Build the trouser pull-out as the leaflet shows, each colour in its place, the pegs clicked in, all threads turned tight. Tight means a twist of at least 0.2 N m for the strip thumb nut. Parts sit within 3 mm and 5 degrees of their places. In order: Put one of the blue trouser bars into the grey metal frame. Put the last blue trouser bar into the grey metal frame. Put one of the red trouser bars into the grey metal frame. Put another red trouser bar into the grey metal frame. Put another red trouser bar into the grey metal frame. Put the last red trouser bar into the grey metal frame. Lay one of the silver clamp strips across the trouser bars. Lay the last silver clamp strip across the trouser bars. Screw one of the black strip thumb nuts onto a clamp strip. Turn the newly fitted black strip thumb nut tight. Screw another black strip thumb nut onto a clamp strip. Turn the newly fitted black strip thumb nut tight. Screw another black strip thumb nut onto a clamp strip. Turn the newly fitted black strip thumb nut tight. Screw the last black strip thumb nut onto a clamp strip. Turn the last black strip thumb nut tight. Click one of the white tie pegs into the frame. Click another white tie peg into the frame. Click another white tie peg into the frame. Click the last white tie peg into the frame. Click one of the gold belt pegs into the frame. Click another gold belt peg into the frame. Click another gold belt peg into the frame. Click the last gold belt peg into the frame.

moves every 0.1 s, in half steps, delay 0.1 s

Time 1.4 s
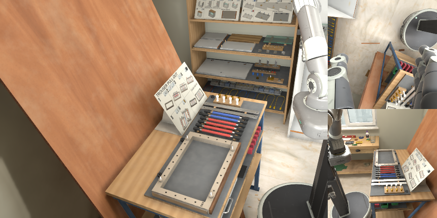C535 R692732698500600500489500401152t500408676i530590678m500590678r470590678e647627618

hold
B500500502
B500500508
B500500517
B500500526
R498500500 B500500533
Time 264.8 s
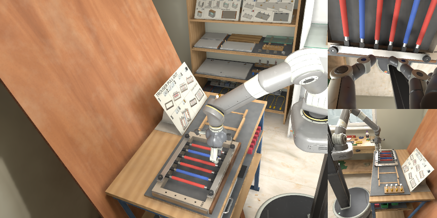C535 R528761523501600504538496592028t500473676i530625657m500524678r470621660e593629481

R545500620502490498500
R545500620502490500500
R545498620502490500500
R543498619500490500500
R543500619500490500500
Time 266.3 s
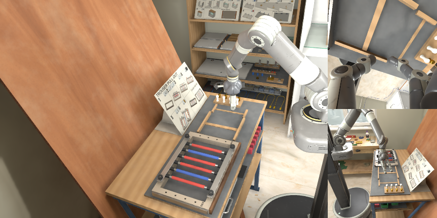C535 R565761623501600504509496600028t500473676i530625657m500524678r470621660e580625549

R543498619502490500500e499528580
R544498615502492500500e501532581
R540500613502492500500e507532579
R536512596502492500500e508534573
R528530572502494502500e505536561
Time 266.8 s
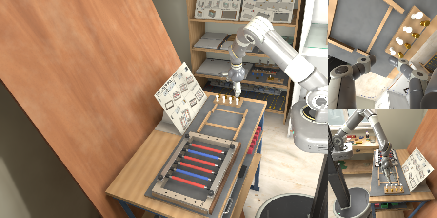C535 R576761652501600504501496600028t500473676i530625657m500524678r470621660e580633567

R516542542e499532544
R506544519502498500500
R500532504
R500514500
hold
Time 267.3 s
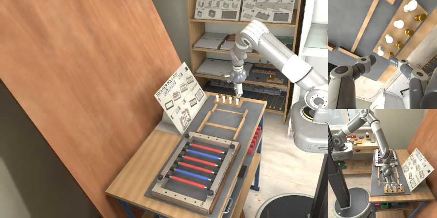C535 R579771660500600504498496600028t500473676i530625657m500524678r470621660e580641579

hold
hold
R498514498
R498526498
R500532498
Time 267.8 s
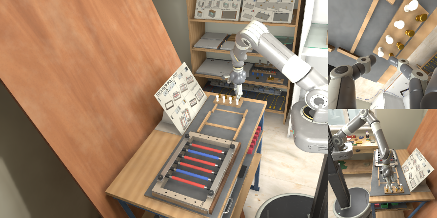C535 R579773660500600505498495600028t500473676i530625657m500524678r470621660e580642579

R500530500
R500528500
R500524500t500504500m500496500r500503497
R500516500m500495500
Rt500505500m500495500
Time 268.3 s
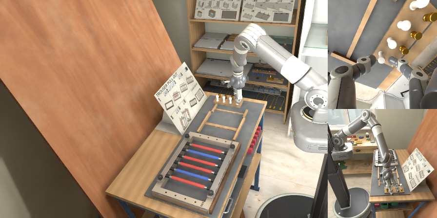C535 R578781660500600505498495600025t500475676i530625657m500523678r470621660e578646582

Rt500504500m500495500
Rt500504500m500495500
Rt500504500m500495500
Rt500499500m500499500
Rt500509497i500498502m500486494r500503498
Rt500518492i500494505m500472486r500499501
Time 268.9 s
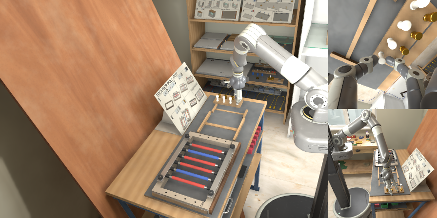C535 R578781660500600505498495600015t500479676i530625657m500517679r470620661e578646583

R500496500t500526488i500493506m500463479r500495504
R500474500i500493506r500492506
R498450496t500525488i500492506m500464480r500492506
R492434479i500492506r500492506
R480434458i500492506r500492505
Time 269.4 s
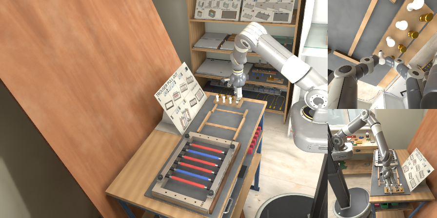C535 R578774659500600505498495600010t500481675i530614666m500515677r470613666e580640578

R466456428i500492505r500493504
R453480398
R446494383i500498501r500494503
R445500379i500496502r500493504e486474410
R445502379e488480410
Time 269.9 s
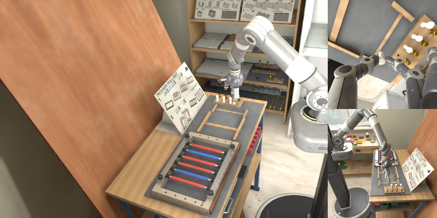C535 R568765638499600506498494600010t500481675i530605672m500515677r470604672e579630561

R445500379i500495502r500495502e493480413
R445500379i500496502
R445500379i500496502r500498501
R447500382i500495502r500498501
R447500382
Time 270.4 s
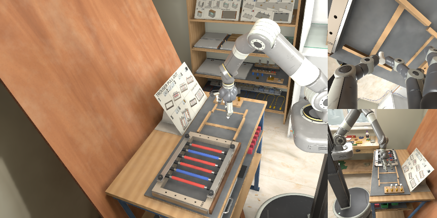C535 R552765601500600506498494600010t500481675i530599675m500515677r470597675e578624532

R445502379
R445502379
R445500381
R445500381e509510420
R447500382e511514421
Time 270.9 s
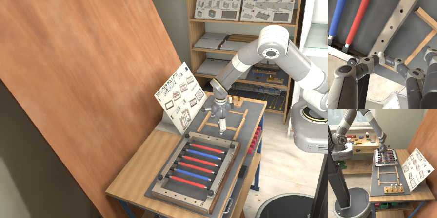C535 R538765571500600505498495600010t500481675i530595676m500515677r470595676e580624514

R447500380
R445500379
R445500379
R445500381
R447500382
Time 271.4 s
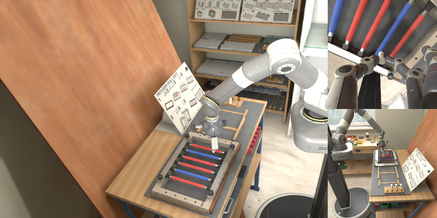C535 R523765537500600505498495600010t500481675i530595676m500515677r470595676e584629493

R447502380
R445500379
R445500381e502542446
R445500381
R446500383
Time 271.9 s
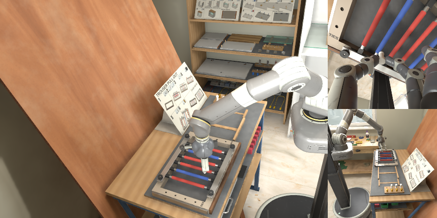C535 R508765504500600506498494600010t500481675i530595676m500515677r470595676e585639478

R450502390
R458506409
R468510428
R480522458
R494532485
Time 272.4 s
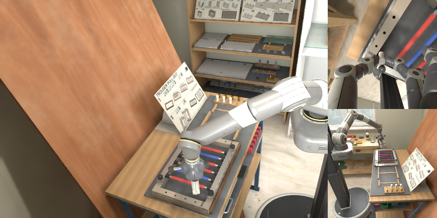C535 R495767476501600506498494600010t500481675i530595676m500515677r470595676e582652469

R498524500
hold
hold
hold
R500500500
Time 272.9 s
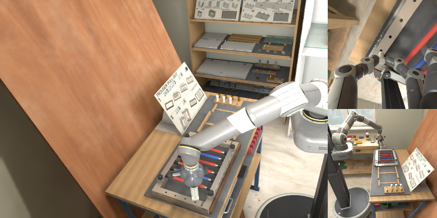C535 R494771474500600505498495600010t500481675i530595676m500515677r470595676e581655468

hold
R500504500
R500514502
R500520502
R500520500
R500518500
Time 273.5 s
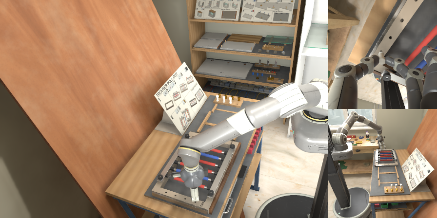C535 R494774474500600505498495600010t500481675i530595676m500515677r470595676e580657468

R500516500
R500518498
R500524496
R502524496
hold
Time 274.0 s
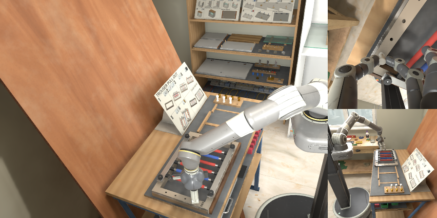C535 R494777474500600505498495600010t500482675i530595676m500515677r470595676e579658467

R502514498
hold
hold
R502510500
R502504500
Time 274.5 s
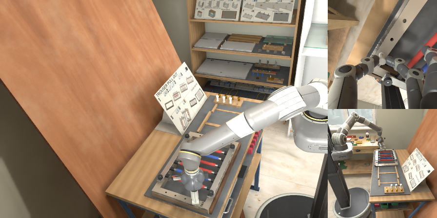C535 R494778474500600505498495600010t500482674i530595676m500515677r470595676e579659467

R500500500
R500496500
R500496500
R500496500
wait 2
R500498500t500512495m500480491
R500500500t500500499m500499500
Rt500499500m500501500
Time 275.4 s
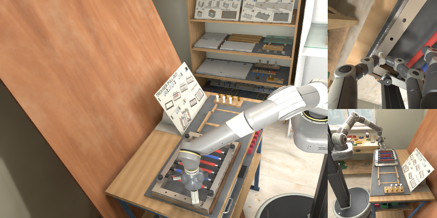C535 R494777474500600505498495600012t500481675i530595676m500516677r470595676e579658468

Rt500498500m500502500
Rt500497500m500503500
Rt500494500i500508496m500506500r500508496
Ri500517491m500507500r500517491
R500498502t500497501i500517490m500505500r500522486
R500478502t500498501i500516489m500502500
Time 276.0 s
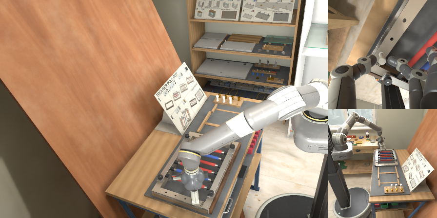C535 R494777474500600505498495600026t500475675i530607670m500523678r470607670e579658468

R502452502i500514490r500513490e514478500
R507434513i500510492r500509493
R513432528i500506495
R522448559i500502498
R534472590i500503497r500501499
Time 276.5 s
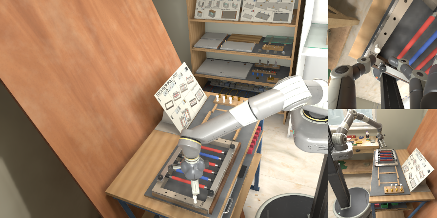C535 R497762481499600505498495600028t500473676i530621661m500524678r470624658e584647471

R542488609i500505496
R546496616
R546500618
R546500618e500468540
R547500620
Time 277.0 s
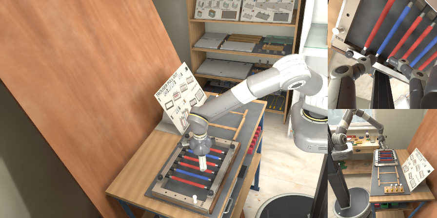C535 R508761509499600504498496600028t500473676i530623659m500524678r470624657e586636480

R547500620
R547498620
R546498618
R546500618
R547500618
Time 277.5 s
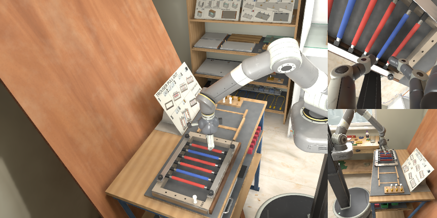C535 R522761546500600504498496600028t500473676i530623658m500524678r470624657e583627499

R547500620
R547500620e486494559
R547500618
R546498618
R546498618
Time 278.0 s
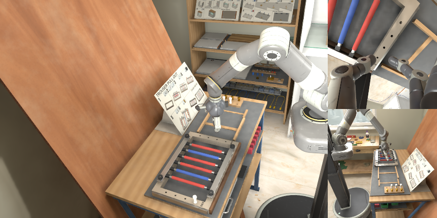C535 R534761575500600504498496600028t500473676i530623658m500524678r470624657e580625514

R547500620
R547500620
R546500618
R546500618
R547498618e490518573
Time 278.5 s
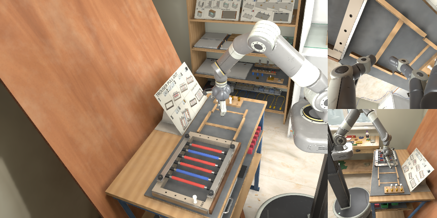C535 R546761608500600504498496600028t500473676i530623658m500524678r470624657e577626535

R547500618
R546500618
R546500618
R547498618
R546500614
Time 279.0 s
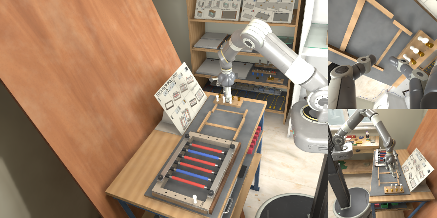C535 R559761642500600504498496600028t500473676i530623658m500524678r470624657e576632558

R543504605
R533520582
R522538557
R511546529e491536529
R503542510
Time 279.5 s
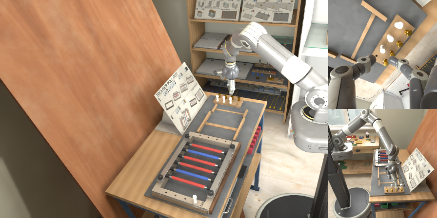C535 R569766665500600504498496600028t500473676i530623658m500524678r470625657e578643578

R500526502
R500508500
hold
hold
hold
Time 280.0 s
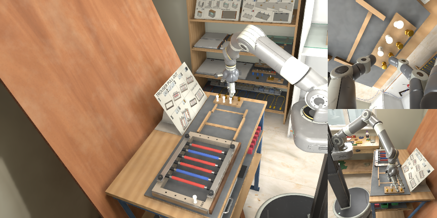C535 R569771665500600505498495600028t500473676i530623658m500524678r470625657e576647580

R500512498
R500526498
R500532500
R500530500
R500528500
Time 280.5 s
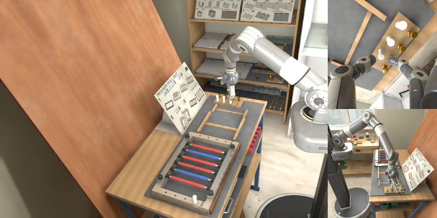C535 R569777665500600505498495600028t500473676i530623658m500524678r470625657e575649582

R500524500t500504500m500496500
R500516500t500505500
Rt500505500m500496500
R500500500t500505500m500496500
Rt500505500m500496500
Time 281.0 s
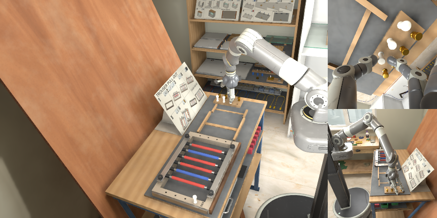C535 R569781665500600505498495600020t500478676i530623658m500520678r470625657e575652583

Rt500505500m500496500
Rt500501500m500499500
Rt500509496i500499500m500486494r500497502
Rt500518492i500496503m500472487r500493506
R500496498t500525487i500493506m500462479r500493506
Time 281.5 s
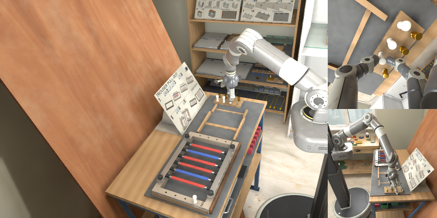C535 R569781665500600505498495600012t500482675i530619662m500517677r470622659e575652583

R500474498i500494505m500464480r500492506
R498450496t500525488i500495504m500464480r500492506
R492434481i500495503r500492506
R480434460i500496503r500492505
R466456426i500497502r500492505
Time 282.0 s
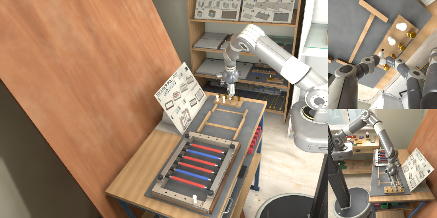C535 R567770662500600505498495600010t500483675i530610669m500516677r470611668e576645579

R453480398500500498500i500495503r500492505
R446494385502500498500i500498501r500492505e480468409
R445500379i500498501r500493504e482474407
R445500379i500497502r500496502e488476410
R445500379e491480413
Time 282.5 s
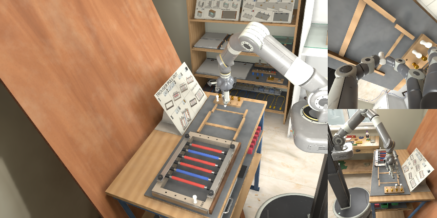C535 R554765633500600507498493600010t500483675i530606671m500516677r470599675e573634557

R443502379500500500500
R443502379i500499500r500498500
R445500379
R445500381r500497501
R445500381500500500500i500497501
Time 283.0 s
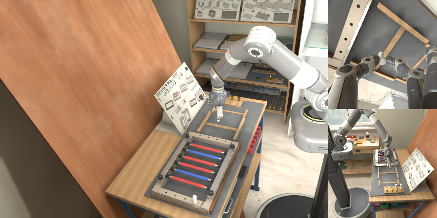C535 R538765599500600507498493600010t500483675i530603673m500516677r470596675e573630532

R445500379
R445500379i500495502e505510414
R445500379500500500500i500495502e507516414
R445502379
R445500381502498500500
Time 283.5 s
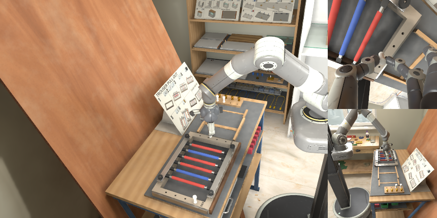C535 R523765566500600508499492600010t500483675i530597675m500516677r470595676e575631509

R444500383
R445500381500500500500
R445500379
R445500379
R445500379500500500500
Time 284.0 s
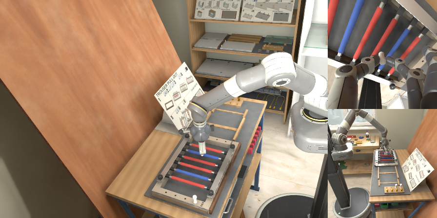C535 R506765529500600510499490600010t500483675i530596676m500516677r470595676e578639486

R445500381
R445502381e499546450
R445502381
R444500383500498502500
R448500390
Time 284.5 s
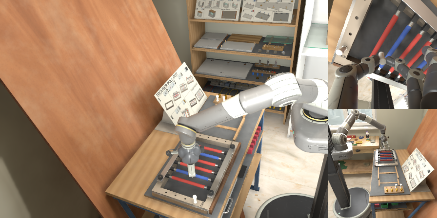C535 R492765499500599511499489599010t500483675i530596676m500516677r470595676e578649475

R458504407500500500500
R468512428500500500500
R480524460
R492532485
R498524498
